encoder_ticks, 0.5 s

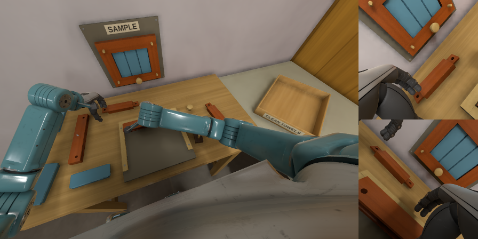R joints 44 9 -63 98 -1 -88 62, 498 -5 907, 12 -2 -99, 99 0 12, 60, tips 15 9 124, 21 84 126, 4 84 125. L joints 43 25 -31 96 28 -81 23, 565 186 952, -1 -1 -100, -98 18 1, 64, tips 15 -9 125, 21 -87 126, 4 -90 125. Torso joints 357. Base. Camera 119 -24 1402, 54 -19 -82, -33 -94 0
2550,2154,1336,3164,2042,1046,2758,60,15,9,124,21,84,126,4,84,125,2533,2332,1691,3145,2362,1123,2306,64,15,-9,125,21,-87,126,4,-90,125,357,0,0,2048

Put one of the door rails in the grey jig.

2543,2347,1433,3368,2221,1029,2645,67,15,6,124,21,88,125,4,87,125,2669,2151,1634,2793,2251,1253,2344,71,15,-3,124,21,-90,126,4,-89,125,358,0,0,2048
